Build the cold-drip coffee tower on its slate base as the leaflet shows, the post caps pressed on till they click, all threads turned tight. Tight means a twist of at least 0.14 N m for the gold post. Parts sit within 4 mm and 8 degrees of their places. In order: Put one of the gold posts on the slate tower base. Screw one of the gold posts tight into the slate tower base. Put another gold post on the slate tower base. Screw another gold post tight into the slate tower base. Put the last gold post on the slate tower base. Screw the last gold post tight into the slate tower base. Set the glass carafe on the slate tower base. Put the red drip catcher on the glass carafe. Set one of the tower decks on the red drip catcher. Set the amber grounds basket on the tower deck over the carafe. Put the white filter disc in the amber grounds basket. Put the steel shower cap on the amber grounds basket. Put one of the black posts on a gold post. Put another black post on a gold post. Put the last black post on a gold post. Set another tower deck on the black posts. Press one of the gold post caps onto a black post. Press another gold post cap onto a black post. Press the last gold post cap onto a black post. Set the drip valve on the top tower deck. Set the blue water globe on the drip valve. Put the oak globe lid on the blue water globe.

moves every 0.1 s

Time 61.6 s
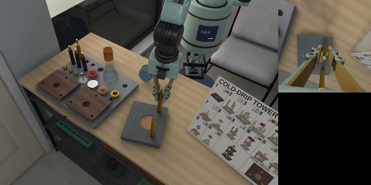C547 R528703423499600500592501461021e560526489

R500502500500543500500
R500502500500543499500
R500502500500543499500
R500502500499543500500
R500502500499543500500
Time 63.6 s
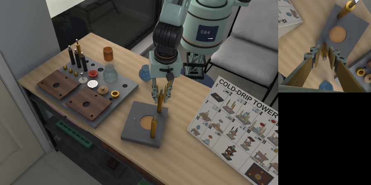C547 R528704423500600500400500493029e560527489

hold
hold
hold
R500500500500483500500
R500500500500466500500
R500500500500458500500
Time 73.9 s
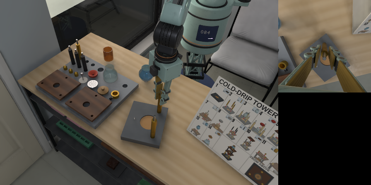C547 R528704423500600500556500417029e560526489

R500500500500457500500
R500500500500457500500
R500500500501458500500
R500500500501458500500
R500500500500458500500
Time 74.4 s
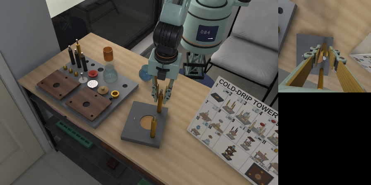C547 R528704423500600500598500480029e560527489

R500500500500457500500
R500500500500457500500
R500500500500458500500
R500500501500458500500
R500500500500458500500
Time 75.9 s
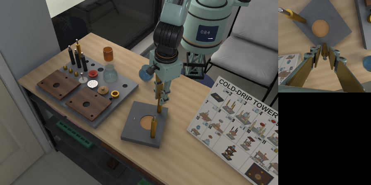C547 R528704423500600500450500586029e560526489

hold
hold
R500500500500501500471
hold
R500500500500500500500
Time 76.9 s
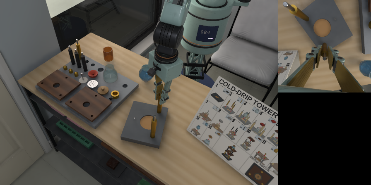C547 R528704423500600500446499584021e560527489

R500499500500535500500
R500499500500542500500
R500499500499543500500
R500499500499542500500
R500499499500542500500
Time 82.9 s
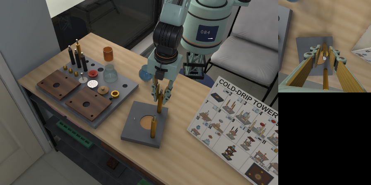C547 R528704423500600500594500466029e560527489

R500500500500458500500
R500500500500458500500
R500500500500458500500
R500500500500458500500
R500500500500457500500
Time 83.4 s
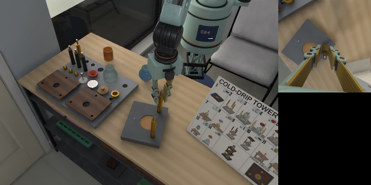C547 R528704423500600500591500541029e560527489

R500500500500457500500
R500500500500458500500
R500500500500458500500
R500500500500458500500
R500500500500458500500
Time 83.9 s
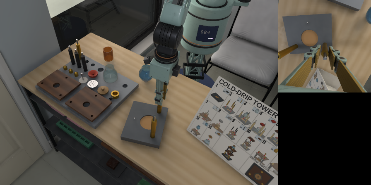C547 R528704423500600500537500593029e560527489

R500500500500458500500
R500500500500457500500
R500500500500457500500
R500500500500458500500
R500500500500463500500
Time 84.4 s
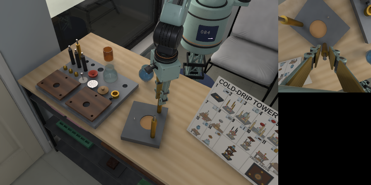C547 R528704423500600500461500592029e560527489

R500500500500478500500
hold
hold
R500500500500501500471
hold
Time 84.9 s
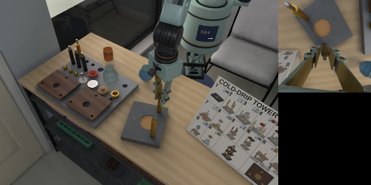C547 R528704423500600500444500583029e560527489

hold
hold
hold
hold
R500500500500505500500
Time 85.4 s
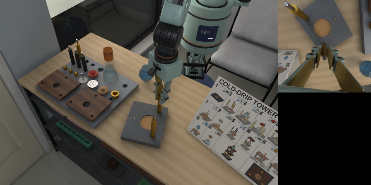C547 R528704423500600500444500583021e560527489

R500500500500520500500
R500500500500535500500
R500500500500542500500
R500500500500543500500
R500500500500542500500
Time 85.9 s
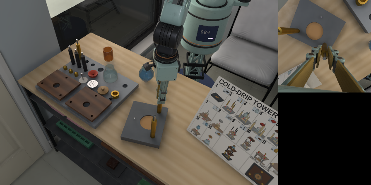C547 R528704423500600500499500600021e560527489

R500500500500542500500
R500500500500542500500
R500500500500542500500
R500500500499542500500
R500500500499543500500
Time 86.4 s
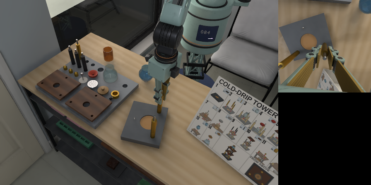C547 R528704423500600500569500573021e560527489

R500500499500543500500
R500500499500542500500
R500500499500542500500
R500500500500542500500
R500500500500542500500
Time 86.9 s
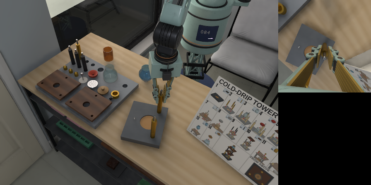C547 R528704423500600500600500503021e560527489

R500500500499542500500
R500500499499543500500
R500500499500543500500
R500500499500542500500
R500500500500542500500
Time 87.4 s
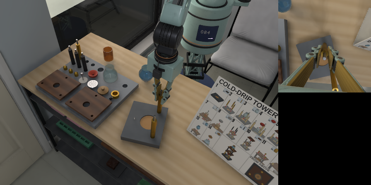C547 R528704423500600500574500433021e560527488

R500500500499542500500
R500500500499543500500
R500500499500543500500
R500500499500542500500
R500500500499542500500
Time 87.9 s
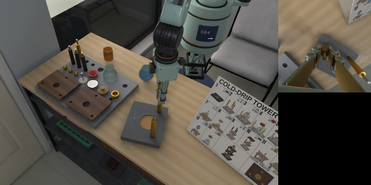C547 R528704423500600501506501400021e560527488

R500500500499543500500
R500500500499543500500
R500500500499542500500
R500500500499542500500
R500500500500542500500
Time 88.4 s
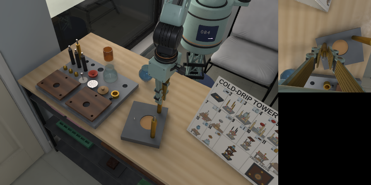C547 R528704423500600500434500425021e560527489

R500500500500542500500
R500500500500543500500
R500500500499543500500
R500500500500534500510
R500500500500518501508
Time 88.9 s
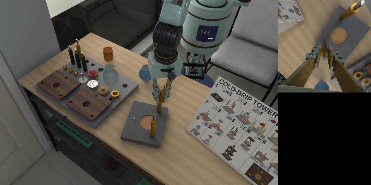C547 R528704423500600500401500488021e560527489

hold
hold
hold
hold
hold
hold
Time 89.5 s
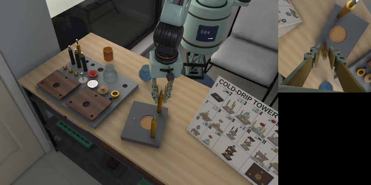C547 R528704423499600500400499493029e560527488

R500500500500483500500
R500500500500466500500
R500500500500458500500
R500500500500457499500
R500500500500457499500
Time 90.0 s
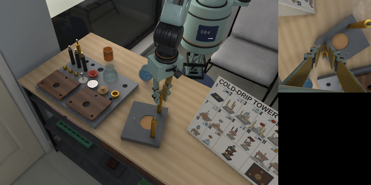C547 R528704423500600500418500442029e560527489

R500500500500457500500
R500500500500458500500
R500500500500458500500
R500501500500458500500
R501500500500458500500
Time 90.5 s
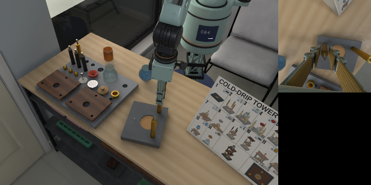C547 R528704423500600500482500402029e560527489

R500500500500458500500
R499500500500457500500
R500500500500457500500
R500500500500458500500
R500500500500458500500
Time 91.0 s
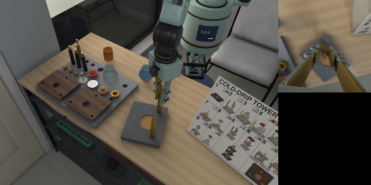C547 R528704423500600500556500417029e560527489

R500500500500458500500
R500500500500458500500
R500500500500458501500
R500500500500458501500
R501500500500457500500
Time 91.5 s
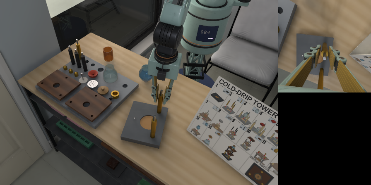C547 R528704423500600500598500480029e560527489

R500500500500457500500
R499500500500458500500
R500500500500458500500
R500500500500458500500
R500500500501458500500
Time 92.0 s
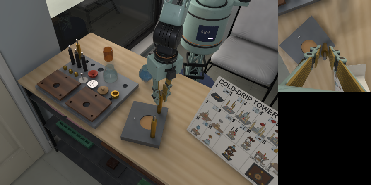C547 R528704423500600500584500554029e560527489

R500500500500458500500
R500500500500457500500
R500500500500458500500
R500500500500458500500
R500500500500458500500
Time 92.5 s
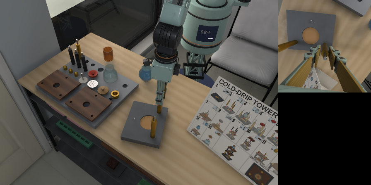C547 R528704423500600500522500598029e560527489

R500500500500457500500
R500500500500457500500
R500500500500458500500
R500500500500463500500
R500500500500478500500
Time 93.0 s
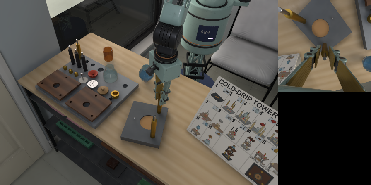C547 R528704423500600500449500586029e560527489

hold
hold
R500500500500501500471
hold
hold
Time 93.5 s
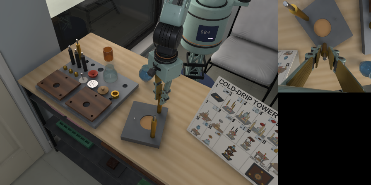C547 R528704423500600500444500583021e560527488

hold
hold
hold
R500500500500505500500
R500500500500520500500
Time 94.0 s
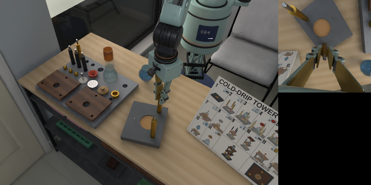C547 R528704423500600500449500586021e560527488

R500500500500535500500
R500500500500542500500
R500500500500543500500
R500500500500542500500
R500500500500542500500
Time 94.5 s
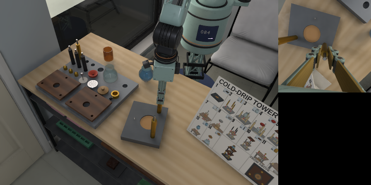C547 R528704423500600500522500598021e560527488

R500500500500542500500
R500500500500543500500
R500500499500543500500
R500500499500542500500
R500500499500542500500
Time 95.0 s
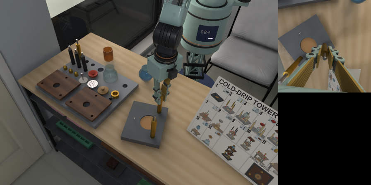C547 R528705423500600500584500555021e560527488

R500500500500542500500
R500500500500543500500
R500500499500543500500
R500500499500542500500
R500500499500542500500
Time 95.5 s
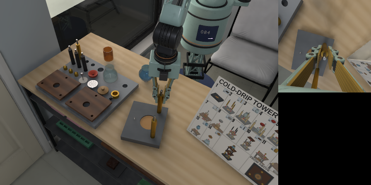C547 R528705423500600500598500480021e560527488

R500500499499542501500
R500500500499543501500
R500500499500543500500
R500500499500542500500
R500500499500542500500
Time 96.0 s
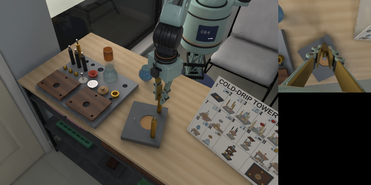C547 R528705423500600500557500418021e560527488

R500500500499543500500
R500500500500543500500
R500500500500542500500
R500500499500542500500
R500500500500542500500
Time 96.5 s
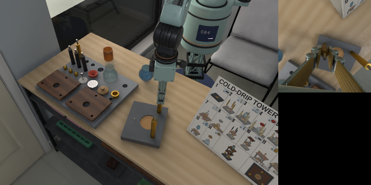C547 R528705423500600500482500402021e560527488

R500500500500542500500
R500500500499543500500
R500500500500543500500
R500500500500543500500
R500500500500543500500
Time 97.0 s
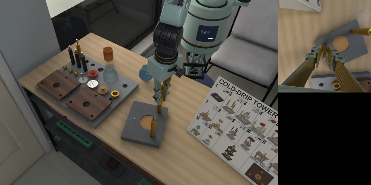C547 R528705423500600500419500441021e560527488

R500500500499544500500
R500500500500543500500
R500500500500536500500
R500500500500520500500
hold
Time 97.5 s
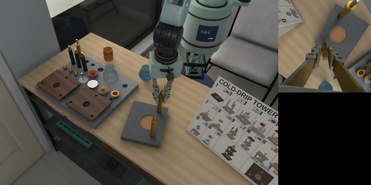C547 R528705423500600500400500493021e560527488

R500500500500501500500
hold
hold
R500500500500501500513
hold
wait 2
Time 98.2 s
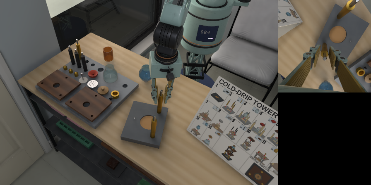C547 R528705423500600500400500493034e560527488

hold
hold
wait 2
R500492500
R500482500
R500465500
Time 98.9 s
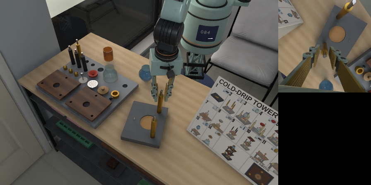C547 R528700423500600500400500493034e561525490

R499454501500499500500
R493450507501495500500
R484455515501490499503
R469473527501482499500
R458490539501475499500
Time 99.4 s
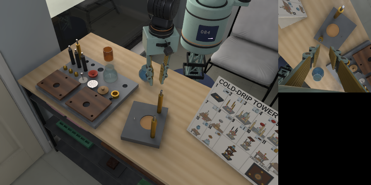C547 R519679431499600499403499474037e562512503

R452501545501472499500
R451503545501471500500
R451502546501471501500
R451502545501471501500
R450502545501471501500
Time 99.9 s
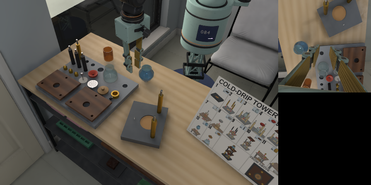C547 R493680454501600499429500429037e546510516

R451503546501471501500
R451503546501471501500
R451503545501471502500
R451502545501471502500
R452502545502472502500
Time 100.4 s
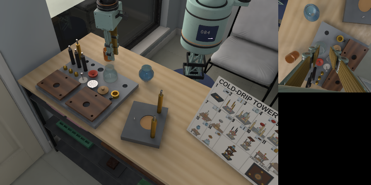C547 R468682477501600498475499403037e531511529

R451503546502472502500
R451504546501471502500
R451503546501471502500
R451502545501471502500
R451503544502471501500
